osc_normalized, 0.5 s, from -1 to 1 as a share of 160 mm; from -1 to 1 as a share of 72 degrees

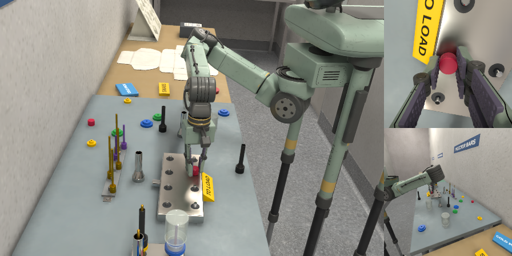R 582 146 51, 0 1 -100, 100 0 0, 22. Base. Camera 883 1099 715, -25 -85 -47, -97 24 7

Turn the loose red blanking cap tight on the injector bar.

[0.000, 0.000, 0.004, 0.000, 0.000, 0.015, 0.42, 0.000, 0.000, 0.000]
